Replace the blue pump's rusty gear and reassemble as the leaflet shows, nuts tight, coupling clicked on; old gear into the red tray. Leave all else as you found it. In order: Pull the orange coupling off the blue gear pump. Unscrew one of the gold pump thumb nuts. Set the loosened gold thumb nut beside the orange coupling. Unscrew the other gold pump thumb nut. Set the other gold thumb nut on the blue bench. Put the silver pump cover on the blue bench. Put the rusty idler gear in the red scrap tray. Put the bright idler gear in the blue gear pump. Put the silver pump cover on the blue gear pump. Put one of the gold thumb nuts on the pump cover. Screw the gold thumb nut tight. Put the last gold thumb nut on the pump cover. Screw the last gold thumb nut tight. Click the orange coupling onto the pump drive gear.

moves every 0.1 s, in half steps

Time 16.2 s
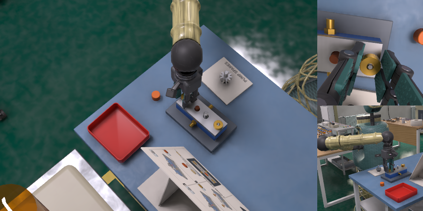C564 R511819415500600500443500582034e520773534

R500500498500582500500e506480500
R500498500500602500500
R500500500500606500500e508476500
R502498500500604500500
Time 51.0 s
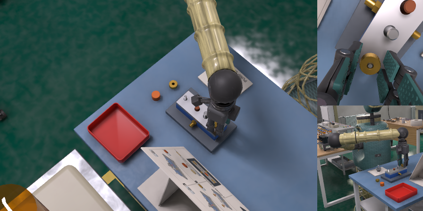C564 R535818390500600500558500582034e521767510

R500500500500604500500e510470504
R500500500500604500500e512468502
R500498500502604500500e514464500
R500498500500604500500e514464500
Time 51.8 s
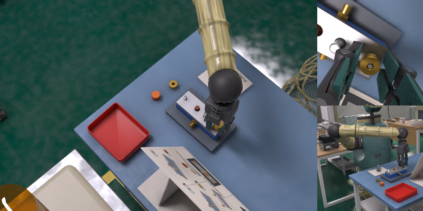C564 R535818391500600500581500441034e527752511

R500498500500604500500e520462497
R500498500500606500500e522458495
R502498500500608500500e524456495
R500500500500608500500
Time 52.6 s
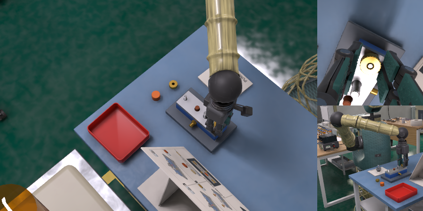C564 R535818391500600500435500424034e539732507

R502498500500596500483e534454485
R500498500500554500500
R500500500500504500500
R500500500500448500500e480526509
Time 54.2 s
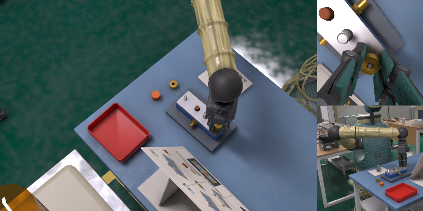C564 R535818391500600500599500489023e525755511

R500502500500396500500e482544499
R500502500500396500500
R500502500500396498500e486536500
R500502500500396500500e486540500
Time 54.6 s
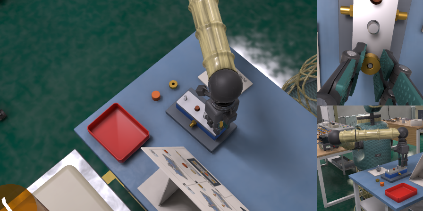C564 R535818391500600500578500563023e522763510

R500502500500394500500
R502502500500396498500e488536498
R502502500500396498500
R502502500500396498500e490534498
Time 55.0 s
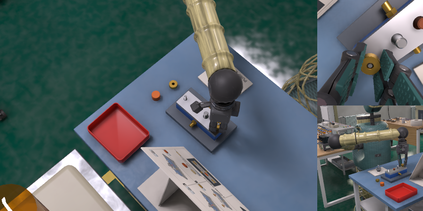C564 R535818391500600500510500600023e520770510

R502502500500396500500e490536496
R502502500500394498500
R502502500500394498500e492528496
R502502500500416500500
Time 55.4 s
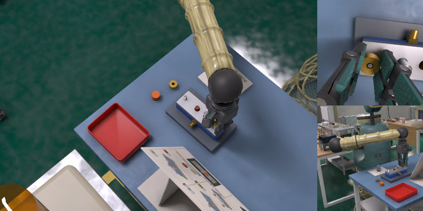C564 R535817391500600500443500582023e518776509

R502502500500458500500
hold
hold
R500500500500500500500
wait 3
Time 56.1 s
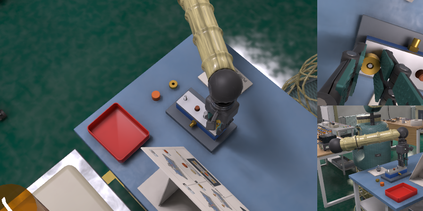C564 R535817391500600500429500570023e518777509

R500500500500500500511
R502502500500506500500
R502502500500542500500e502492502
R500500498500582500500
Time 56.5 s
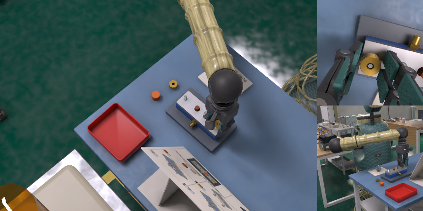C564 R535818391500600500439500579034e518776509

R500498498500602500500e506474504
R502498500500604500500
R500500500500604500500e508474504
R500498500500604500500e508476504
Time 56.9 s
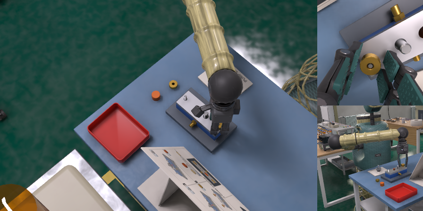C564 R535818391500600500502500600034e520770510

R500500500500604500500e508474504
R500500500500604500500
R500498500500604500500e512466502
R502498500500604500500e512470502
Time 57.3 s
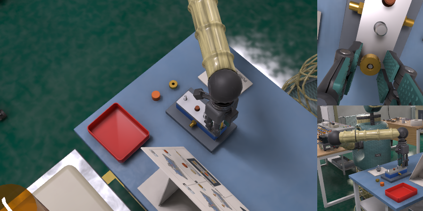C564 R534818391500600500573500569034e522763511

R500500500500604500500e512468500
R500500500500604500500e514466500
R502498500500604500500e516464498
R502498500500604500500e516464498
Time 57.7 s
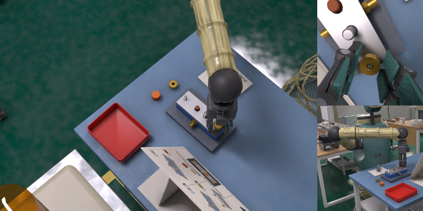C564 R535818391500600500599500487034e525756511

R500498500500604500500
R500498500500604500500e518462497
R500498500500604500500
R498500500500606500500e522460495
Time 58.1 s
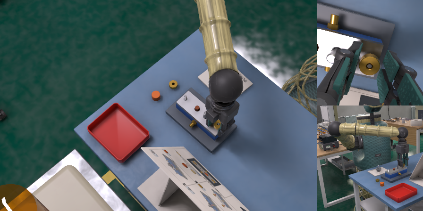C564 R535818391500600500560500420034e529747510

R502498498500608500500e524458495
R502498500500610500500e526456493
R500498500500610500500
R500498500500608500500e532452489
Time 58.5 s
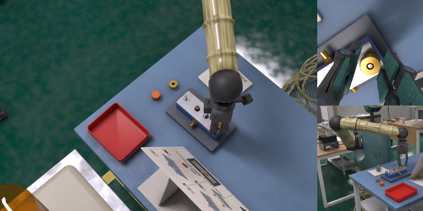C564 R535818391500600500482500402034e536737508

R500498500500608500500e532456489
R500500500500610500500e536452487
R500498500500596500483
R502498500500556500500
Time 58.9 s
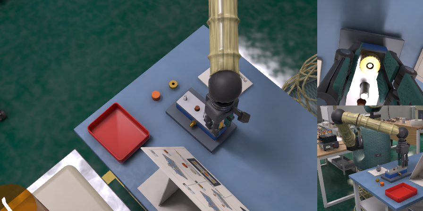C564 R535818391500600500417500444033e543726505

R500500500500506500500e500500500
R500502500500448500500e474530511
R500502500500406500500e461548517
R500502500500390500493e459554517
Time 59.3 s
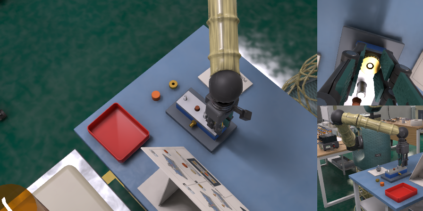C564 R535818391500600500436500423023e540730507

R500502500500388500504
R500502500500388498500e464552513
R500502500500388498500e464556511
R500502500498388498500e468554511
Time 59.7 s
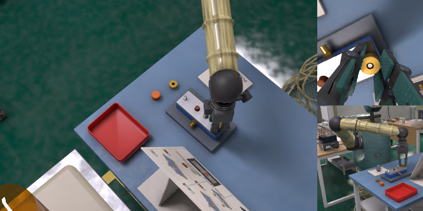C564 R535817391500600500514500401023e533741509

R500502500498388500500e472550507
R500502500500392500500e474548505
R500502500500394500500
R500502500498394500500e480544503
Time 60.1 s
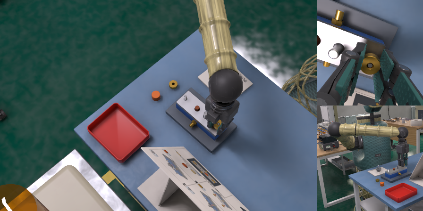C564 R535817391500600500582500442023e528750510

R500502500500394500500e478548503
R500502500500394498500
R500502500500394498500e482540501
R500502500500394500500e482544499
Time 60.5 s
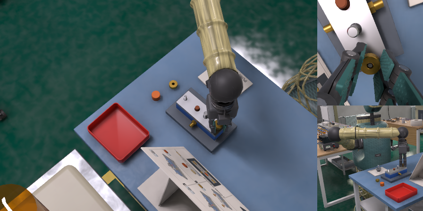C564 R535817391500600500598500518023e524759511

R500502500500394500500
R502502500500394498500e488534500
R502502500500394498500e486540498
R502502500500394498500e488536498
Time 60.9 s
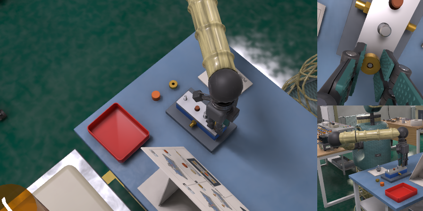C564 R535817391500600500556500583023e521766510

R502502500500396498500e488536498
R502502500500396498500e490534498
R502502500500394498500e490534498
R500502498500394500500e492530494
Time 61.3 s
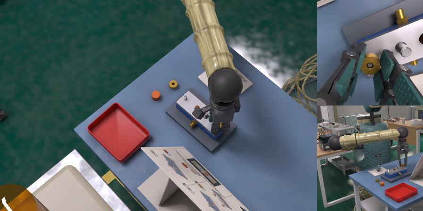C564 R535817391500600500480500598023e519773510

R500502500500396500500e492530496
R502500500500416500500
R500498500500456500500
R500496498
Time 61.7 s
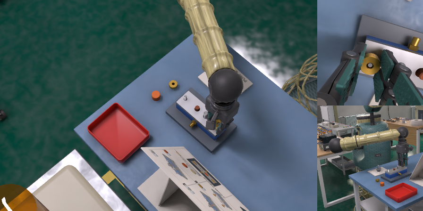C564 R535817391500600500429500570023e518777509

hold
hold
hold
R502490500
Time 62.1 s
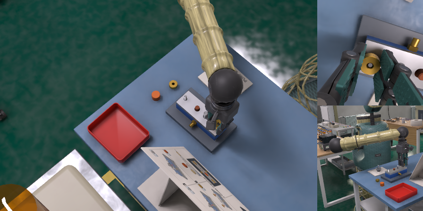C564 R535817391500600500429500570023e518776509

R502482500
R500476500e502494498
R502476498500502500500e502494496
R514476490500514498500e504486490
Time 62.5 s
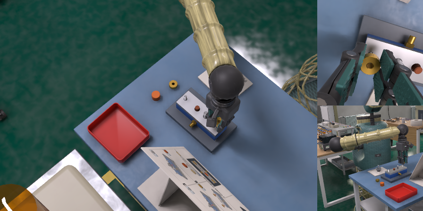C564 R535812390500600500430500572023e518775508

R533474483500526500500e507478480
R547480473500532500500
R555492470500534500500
R553506472500534500500
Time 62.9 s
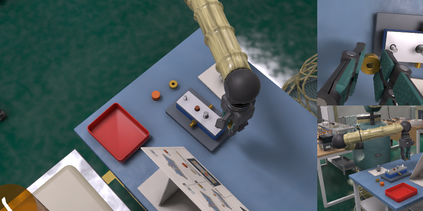C564 R546809385500600500450500587023e520769502

R547514475500534500500e507492470
R539526479500534500500e503504476
R528540485500534500500
R516552491500534500500
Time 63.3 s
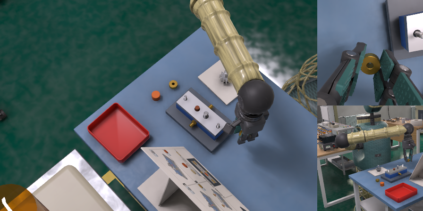C564 R553816381500600501474499597023e522769497

R510560496498532500500e494520498
R504566500498530498500e492526500
R500566500500528498500e492526500
R500552500500520500500e494522498
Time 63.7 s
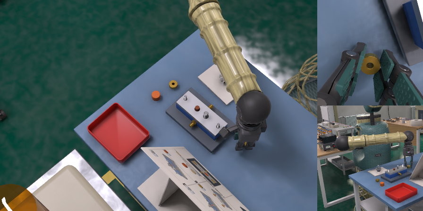C564 R553830380501600500496500600023e520773496

R502538500500512502500e496516500
R502518500500506500500
hold
R500504500500500500500
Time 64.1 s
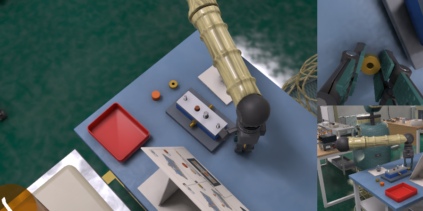C564 R554833380500600500500500600023e520775496

hold
R500500500
hold
hold
hold
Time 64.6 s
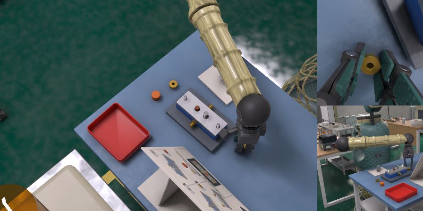C564 R554833380500600500500500600023e520775496

R500500500500500500513
hold
hold
hold
hold
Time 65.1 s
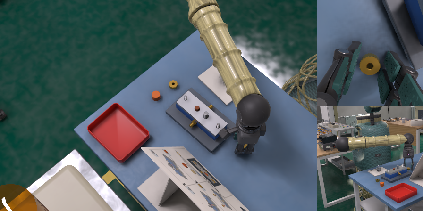C564 R553834380500600500500500600036e520775496

R500486500
R500470500500500500538
R498446502500512500500e508472504
R494426504500526500500e510462508
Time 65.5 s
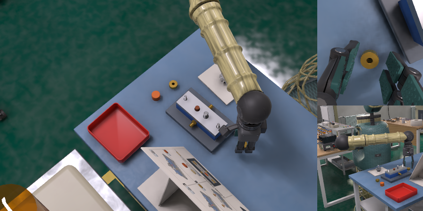C564 R553829381500600500501500600043e521771497

R484422509500534500500e511456516
R475430517500536500500e509462524
R463448527500536500500
R451460534500536500500
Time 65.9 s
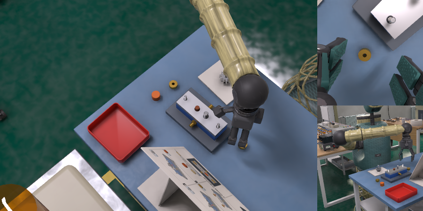C564 R548812384500600499530501595074e523763502

R441474542502536500500e500486550
R432486550502536500500e498498556
R426500554500534500500e496504560
R426504554500534500500e498504560
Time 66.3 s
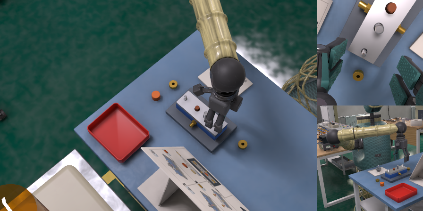C564 R533809395500600500554500584074e522762515

R439514546500534500500e499506548
R453524535502530500500e497512536
R471518521502518500500
hold
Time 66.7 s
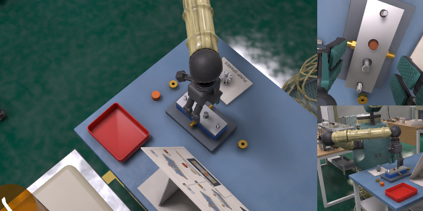C564 R523812403501600500571499571074e522764523

R500500500500502502500
R502500498
hold
R500500498500500500493
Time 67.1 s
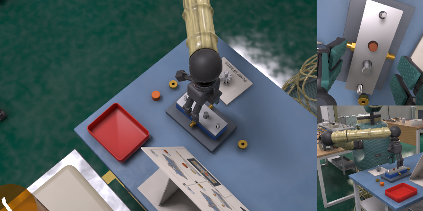C564 R523813403500600500571500570074e522764523

R502514498
R502532498500498500500
R500542500
R500542500e492524500
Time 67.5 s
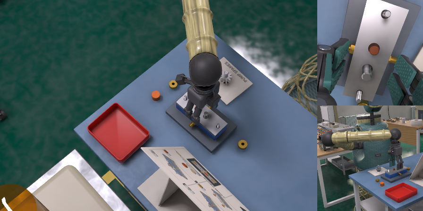C564 R522818403500600500571500571067e521765523

R502528500
R502514500
hold
hold
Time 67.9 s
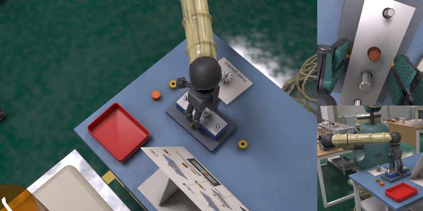C564 R523822403500600500571500571067e520768523

R500500500500500500474
hold
hold
hold
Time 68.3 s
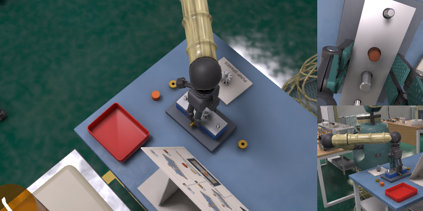C564 R523822403500600500571500571055e520768523

hold
hold
R500480498
R500462498
R500450500e506482498
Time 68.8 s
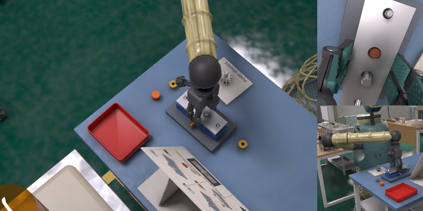C564 R523820402500600500571500571055e521766523

R506450498
R530458495
R560466492e508476490
R584478489e506480484
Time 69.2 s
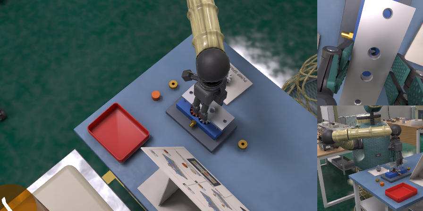C564 R529810402500600500571500571055e523761522

R594490487e507480480
R596496487e509478476
R598496487e509480474
R600498487e509480468
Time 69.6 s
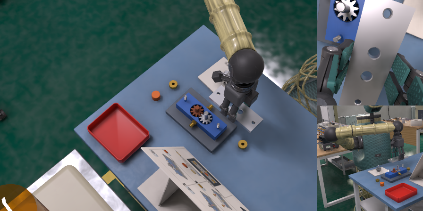C564 R550809399499600500571500571055e525757517

R598504487e507482466
R594520487e505488462
R586536489e503498462
R560560492e497514468
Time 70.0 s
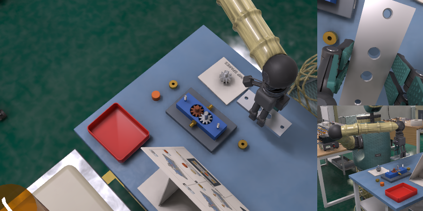C564 R570813397499600500571500571055e526754509

R534578497e489528478
R514578500e487534484
R504568500e486534492
R502550500
